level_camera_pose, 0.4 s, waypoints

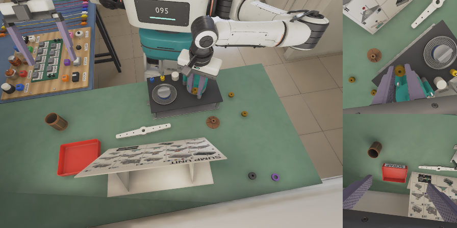R -414 448 434, 6 88 -48, 99 0 12, 128. L 71 585 391, 0 100 -1, -92 0 40, 24. Base. Camera 1572, -3 90 44, 100 3 0
R396612359506588452599500512128 L518646348500600499408500540024 B500500500

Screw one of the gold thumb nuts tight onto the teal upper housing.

R397612359 L525643357500600500401500510012
